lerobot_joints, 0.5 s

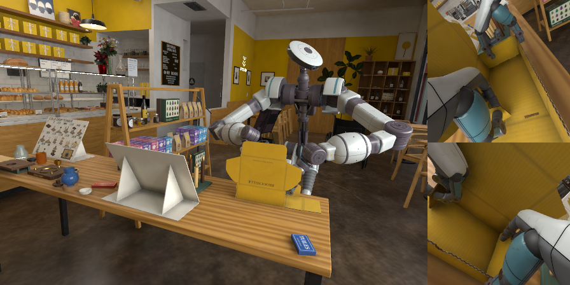R joints 65 41 -57 111 29 -76 46, 696 -119 66, -2 -6 -100, 98 19 -3, 63, tips 22 1 153, 22 115 155, 9 54 93. L joints 85 44 -81 95 80 -45 -20, 712 93 38, 1 1 -100, -42 91 0, 0, tips 25 -47 132, 28 -66 133, 9 -57 75. Torso joints 472. Base. Camera 1881 375 530, -84 -49 -21, -51 86 4
{"right_j1.pos": 65.4, "right_j2.pos": 40.6, "right_j3.pos": -57.4, "right_j4.pos": 110.8, "right_j5.pos": 29.4, "right_j6.pos": -76.3, "right_j7.pos": 45.8, "right_grip.pos": 53, "right_thumb_x.pos": 21.6, "right_thumb_y.pos": 1.0, "right_thumb_z.pos": 153.2, "right_index_x.pos": 21.7, "right_index_y.pos": 114.6, "right_index_z.pos": 155.4, "right_middle_x.pos": 8.8, "right_middle_y.pos": 54.2, "right_middle_z.pos": 93.2, "left_j1.pos": 85.1, "left_j2.pos": 44.5, "left_j3.pos": -81.4, "left_j4.pos": 95.3, "left_j5.pos": 80.0, "left_j6.pos": -44.8, "left_j7.pos": -19.5, "left_grip.pos": 0, "left_thumb_x.pos": 25.2, "left_thumb_y.pos": -47.2, "left_thumb_z.pos": 132.4, "left_index_x.pos": 28.1, "left_index_y.pos": -66.2, "left_index_z.pos": 132.8, "left_middle_x.pos": 8.7, "left_middle_y.pos": -56.6, "left_middle_z.pos": 75.4, "t1.pos": 472.4, "forward.pos": 0.0, "left.pos": 0.0, "turn_left.pos": 0.0}

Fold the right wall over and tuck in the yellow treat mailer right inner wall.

{"right_j1.pos": 65.3, "right_j2.pos": 40.3, "right_j3.pos": -57.8, "right_j4.pos": 109.6, "right_j5.pos": 28.5, "right_j6.pos": -76.4, "right_j7.pos": 45.6, "right_grip.pos": 35, "right_thumb_x.pos": 21.6, "right_thumb_y.pos": 13.4, "right_thumb_z.pos": 154.1, "right_index_x.pos": 22.3, "right_index_y.pos": 105.2, "right_index_z.pos": 155.6, "right_middle_x.pos": 8.8, "right_middle_y.pos": 53.6, "right_middle_z.pos": 86.2, "left_j1.pos": 84.0, "left_j2.pos": 43.9, "left_j3.pos": -81.6, "left_j4.pos": 93.2, "left_j5.pos": 81.7, "left_j6.pos": -44.2, "left_j7.pos": -21.5, "left_grip.pos": 0, "left_thumb_x.pos": 26.2, "left_thumb_y.pos": -62.5, "left_thumb_z.pos": 125.2, "left_index_x.pos": 29.6, "left_index_y.pos": -55.6, "left_index_z.pos": 127.4, "left_middle_x.pos": 8.5, "left_middle_y.pos": -55.5, "left_middle_z.pos": 79.7, "t1.pos": 471.2, "forward.pos": 0.0, "left.pos": 0.0, "turn_left.pos": 0.0}
